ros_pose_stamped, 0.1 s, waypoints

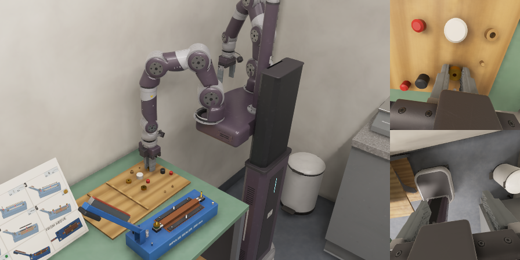R 304 -279 252, 0 0 -100, 0 -100 0, 94. L 253 346 26, -1 0 -100, 100 -6 -1, 22. Base. Camera -810 1409 1127, 52 -68 -51, -77 -63 5
right_pose: {position: {x: 0.3041, y: -0.2791, z: 0.2522}, orientation: {x: -1.000, y: 0.000, z: 0.001, w: 0.000}}
right_gripper: {position: 0.0940}
left_pose: {position: {x: 0.2533, y: 0.3465, z: 0.0259}, orientation: {x: -0.730, y: -0.684, z: 0.003, w: 0.000}}
left_gripper: {position: 0.0225}
base: {forward: 0.0000, left: 0.0000, turn_left: 0.000}

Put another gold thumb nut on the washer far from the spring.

right_pose: {position: {x: 0.3039, y: -0.2783, z: 0.2524}, orientation: {x: -1.000, y: 0.000, z: 0.001, w: 0.000}}
left_pose: {position: {x: 0.2501, y: 0.3498, z: 0.0341}, orientation: {x: -0.733, y: -0.681, z: 0.001, w: 0.002}}
left_gripper: {position: 0.0176}
base: {forward: 0.0000, left: 0.0004, turn_left: -0.001}
